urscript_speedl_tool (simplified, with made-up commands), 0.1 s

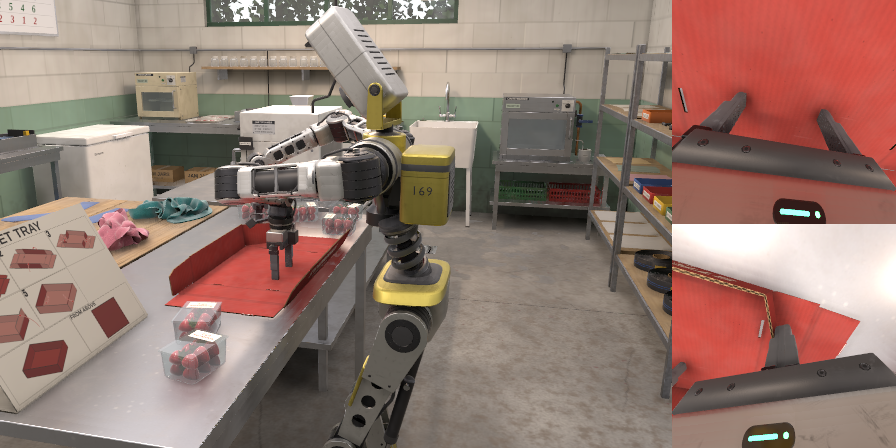R -246 528 1909, -1 100 0, -24 0 97, 0. L -151 572 1638, 0 100 0, 26 0 97, 100. Base. Camera 586, 0 26 97, 100 0 0

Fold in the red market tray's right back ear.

right: speedl(in_tool([0.068, -0.144, -0.002, 0.00, 0.00, 0.00]), a=5)
right: rq_move(254)
left: speedl(in_tool([0.000, 0.000, 0.000, 0.00, 0.00, 0.00]), a=5)
left: rq_move(23)
set_base([0.000, 0.000, 0.00])
